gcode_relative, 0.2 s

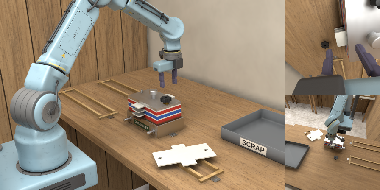R 614 59 157, 1 -1 -100, -100 1 -1, 47. Base. Camera -273 -1059 634, 52 78 -35, 82 -57 -5

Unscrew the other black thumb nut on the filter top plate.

G91 G1 X-30.7 Y-35.4 Z9.5 A0.1 B0.0 C-21.8 S47.8
